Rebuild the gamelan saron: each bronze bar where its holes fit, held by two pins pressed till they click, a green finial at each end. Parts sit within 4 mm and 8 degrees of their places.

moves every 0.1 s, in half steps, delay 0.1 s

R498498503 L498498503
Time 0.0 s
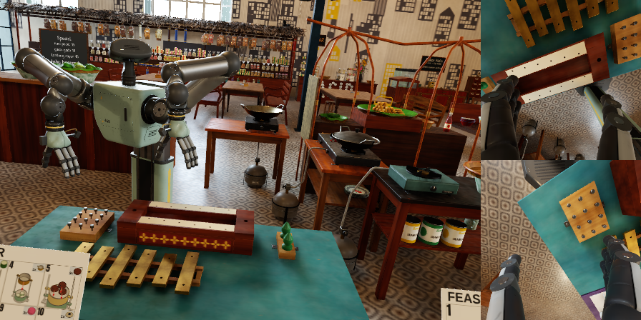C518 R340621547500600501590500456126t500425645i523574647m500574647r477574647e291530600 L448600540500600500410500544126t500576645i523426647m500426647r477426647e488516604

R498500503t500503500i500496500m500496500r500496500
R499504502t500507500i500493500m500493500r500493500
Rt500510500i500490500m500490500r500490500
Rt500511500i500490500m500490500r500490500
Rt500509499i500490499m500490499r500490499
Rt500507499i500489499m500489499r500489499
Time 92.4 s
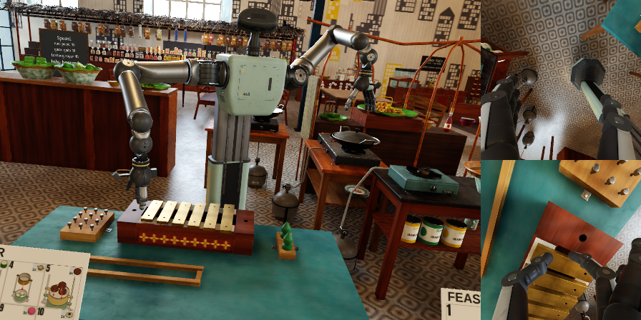C518 R415645538496600507448492585024t500478645i523603629m500520646r477597634e392532588 L645555657500600500410500457126t500576645i523426647m500426647r477426647e621471728

R395520481500482502500
R399522480500482502500
R401526480500482502500r500504497
R407532480500482502500
R431536486500486502500
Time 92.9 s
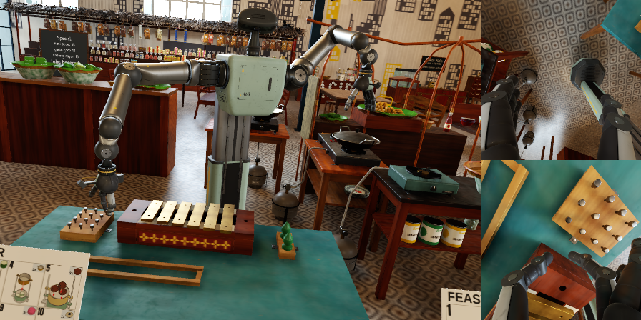C518 R387652532495600507434491574024t500478645i523603629m500520646r477597634e393534586 L645555657500600500410500457126t500576645i523426647m500426647r477426647e621471728

R458536493500492502500r500504496
R482524499
R494506502r500504497
hold
hold
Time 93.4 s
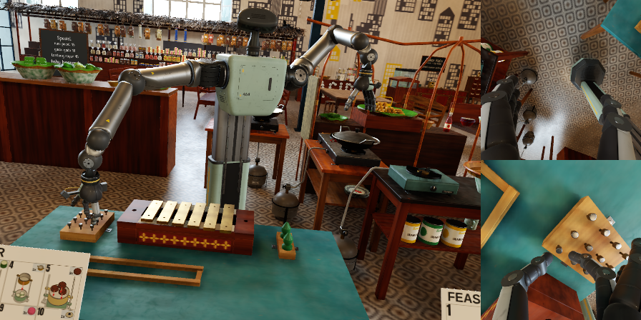C518 R376660529494600507429490570024t500478645i523603629m500520646r477599632e399539580 L645555657500600500410500457126t500576645i523426647m500426647r477426647e621471728

Rr500501499
hold
R504498500
R506498500
hold
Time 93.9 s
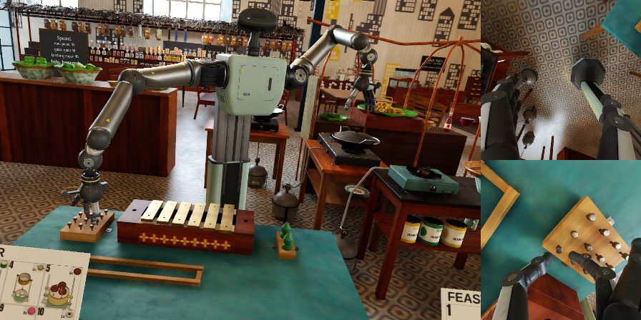C518 R376659529493600507429490570024t500478645i523603629m500520646r477602629e399539580 L645555657500600500410500457126t500576645i523426647m500426647r477426647e621471728

hold
hold
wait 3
R500512504
R500526504
R502528504
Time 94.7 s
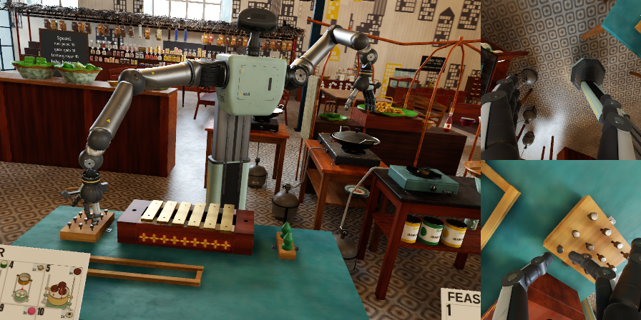C518 R376660529493600507429490570024t500478645i523603629m500520646r477602629e399540579 L645555657500600500410500457126t500576645i523426647m500426647r477426647e621471728

R500522504
R500512502
hold
hold
Rt500502500m500499501
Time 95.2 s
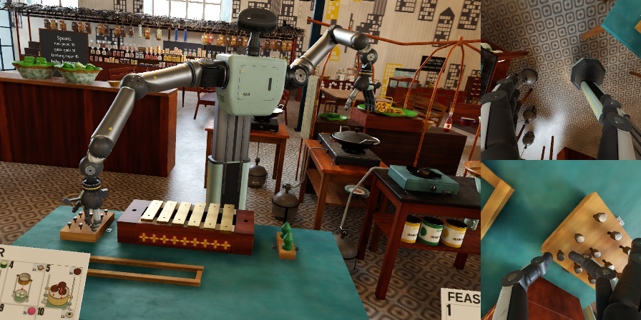C518 R376666529493600507429490570024t500478645i523603629m500520646r477602629e402543578 L645555657500600500410500457126t500576645i523426647m500426647r477426647e621471728

Rt500505500m500496501
Rt500505500m500495500
Rt500505500m500494500
Rt500505500m500494500
Rt500505500m500494500
Rt500505500m500494500
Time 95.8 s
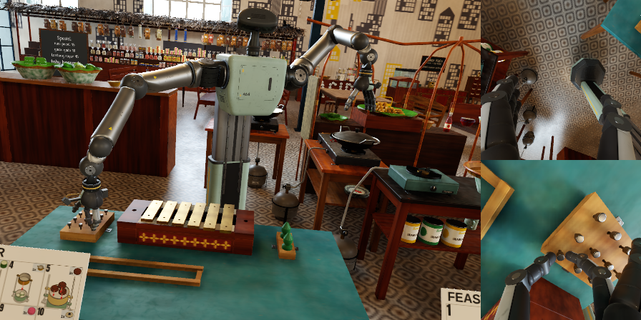C518 R376666529493600507429490570013t500484645i523603629m500514647r477602629e402543578 L645555657500600500410500457126t500576645i523426647m500426647r477426647e621471728

Rt500505498i500499501m500491496
Rt500516492i500495504m500475486r500496504
Rt500526485i500494505m500461473r500494505
Rt500529482i500494505m500459470r500494505
Rt500529483i500494505m500459470r500494505
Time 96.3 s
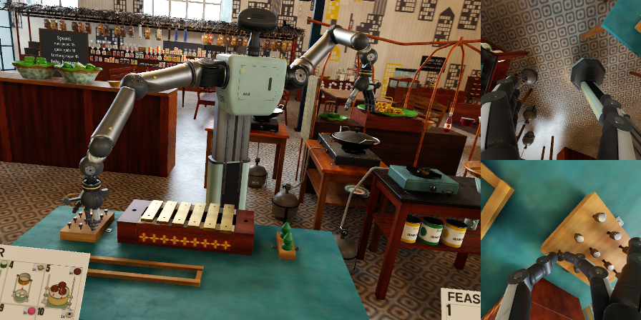C518 R376666529493600507429490570006t500487645i523599632m500511646r477600632e402543578 L645555657500600500410500457126t500576645i523426647m500426647r477426647e621471728

Ri500494505r500494505
Ri500493505m500458470r500493505
Ri500493504
R502494502i500493504
R502478502i500493504r500496502
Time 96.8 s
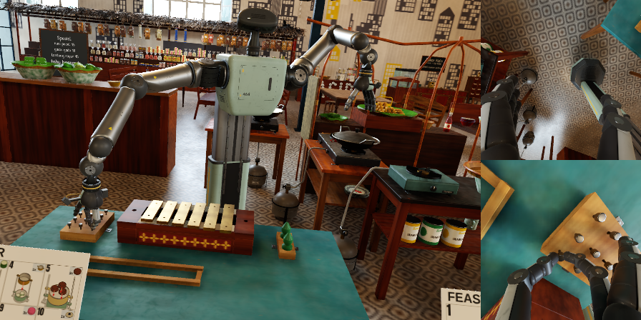C518 R376666529493600507429490570005t500488644i523590639m500511646r477590639e402543578 L645555657500600500410500457126t500576645i523426647m500426647r477426647e621471728

R502460502i500493504r500495503
R512448505i500493504r500495503
R526442506r500495503
R552440508
R573442512
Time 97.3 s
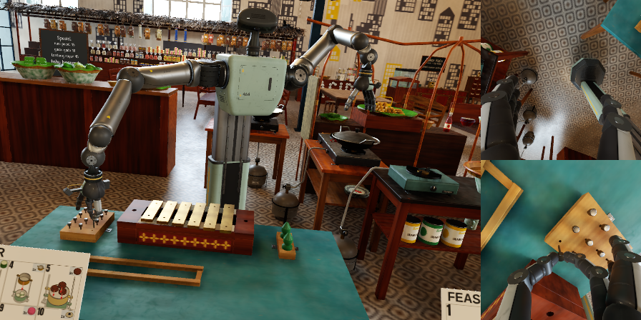C518 R379656530493600507429491570005t500488644i523581644m500511646r477584643e396537582 L645555657500600500410500457126t500576645i523426647m500426647r477426647e621471728

R583450511
R587456511
R591460512
R591464513500500498500
R591470513
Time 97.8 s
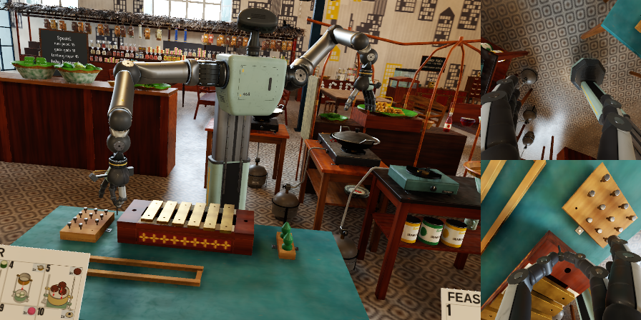C518 R402642532493600506429490570005t500488644i523579645m500511646r477582644e391532588 L645555657500600500410500457126t500576645i523426647m500426647r477426647e621471728

R593474514
R585482511
R573494510
R548510508
R520518504
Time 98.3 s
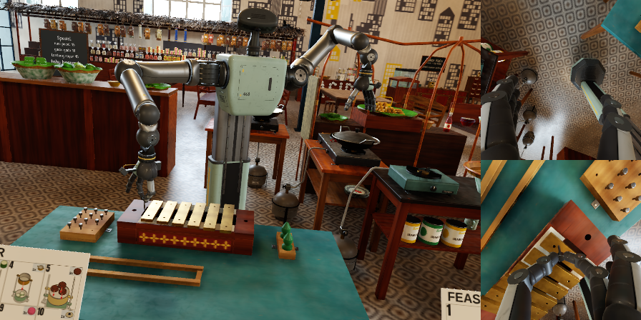C518 R425637535493600506429491570005t500488644i523579645m500511646r477582644e394532584 L646555657500600500410500457126t500576645i523426647m500426647r477426647e621471728

R504514502
hold
hold
hold
R500504500
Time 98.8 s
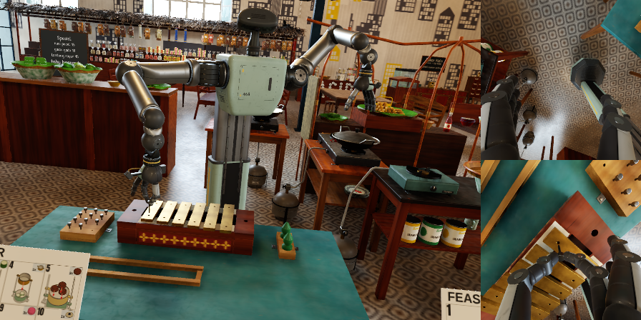C518 R427640536494600506429491570005t500488644i523579645m500511646r477582644e396532583 L645555657500600500410500457126t500576645i523426647m500426647r477426647e621471728

R498512498
R496514500
R498512500
R500510502
R500508504
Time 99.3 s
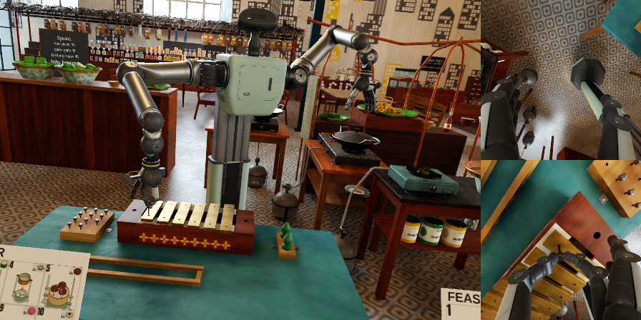C518 R427643535494600507429491570005t500488644i523579645m500511646r477582644e396533582 L646555657500600500410500457126t500576645i523426647m500426647r477426647e621471728

hold
hold
R502498502
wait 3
R500500504
R500502504
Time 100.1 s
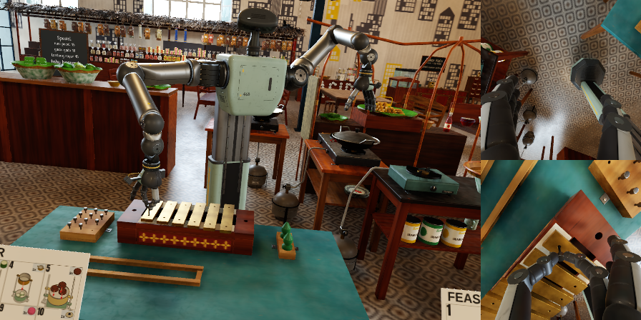C518 R427644535494600506429491570005t500488644i523579645m500511646r477582644e397533581 L646555657500600500410500457126t500576645i523426647m500426647r477426647e621471728

R500506504
R500508502
R500510502
R498510502
R498508502
